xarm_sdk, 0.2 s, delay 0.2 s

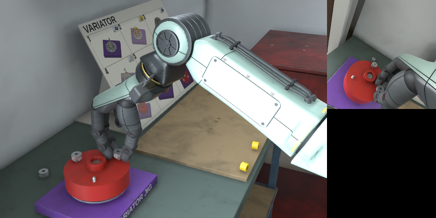R 612 -53 893, 0 0 -100, 100 -9 0, 14, tips 21 40 148, 31 72 150, 8 74 151, -13 49 71. Camera 238 451 1278, 44 -79 -43, -88 -48 0
arm.set_servo_cartesian([611.7, -53.1, 892.8, -179.9, 0.0, 84.9])
arm.set_gripper_position(103)
arm.move_thumb(20.9, 39.9, 148.0)
arm.move_index(31.1, 72.2, 150.0)
arm.move_middle(8.2, 73.8, 150.7)
arm.move_ring(-13.4, 49.3, 70.7)

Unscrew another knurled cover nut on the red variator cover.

arm.set_servo_cartesian([611.9, -52.3, 892.7, -180.3, 0.0, 54.6])
arm.set_gripper_position(151)
arm.move_thumb(20.9, 36.9, 148.0)
arm.move_index(31.1, 75.3, 149.7)
arm.move_middle(8.1, 76.2, 150.6)
arm.move_ring(-13.4, 50.2, 70.2)
